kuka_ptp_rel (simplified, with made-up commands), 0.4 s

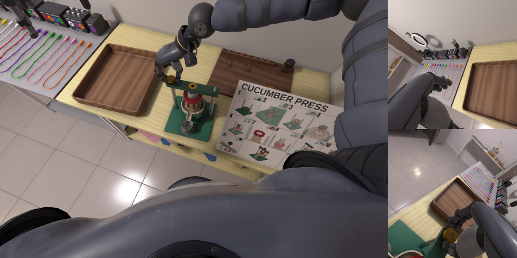R joints 99 31 -113 101 99 -34 -7, 508 -13 211, 0 -1 -100, 31 95 -1, 21, tips 15 27 124, 24 62 125, 6 64 125, -10 41 57, -22 42 51. L joints 96 54 -68 108 67 -99 62, 551 269 431, 1 0 -100, -97 -26 -1, 96, tips 15 12 123, 21 -106 124, 4 -106 125, -13 -107 122, -28 -104 102. Torso joints 767. Base. Head -12 66. Camera 108 -12 654, 40 -8 -91, -21 -98 0

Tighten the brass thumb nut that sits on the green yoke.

R: PTP_REL {A1 5.05, A2 -2.44, A3 -5.34, A4 8.01, A5 -32.11, A6 -3.53, A7 54.20}
R: GRIP(5.6)
R: SET_ring({ring_x -0.4, ring_y 0.9, ring_z -0.9})
R: SET_little({little_x -0.3, little_y 1.0, little_z -0.7})
L: PTP_REL {A1 0.14, A2 -0.07, A3 0.05, A4 0.02, A5 0.07, A6 -0.17, A7 0.04}
SET_torso({t1 -0.9})
